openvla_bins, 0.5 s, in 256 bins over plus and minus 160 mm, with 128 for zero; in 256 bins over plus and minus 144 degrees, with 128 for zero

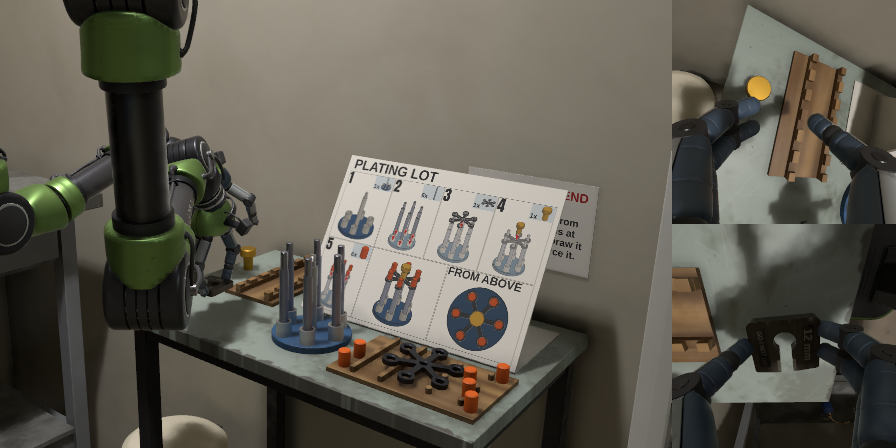R -218 100 1372, -5 96 27, -50 21 -84, 57, tips 0 -37 145, 12 38 146, -12 38 147. L -192 -4 1552, 48 72 50, 84 -21 -51, 43, tips 0 31 146, 12 -30 147, -12 -30 147. Camera 1389, 3 -96 -28

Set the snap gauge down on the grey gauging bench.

123 145 134 128 128 128 86 128 128 128 128 128 128 128 128 128 136 122 140 114 109 136 89 128 128 128 128 128 128 128 128 128
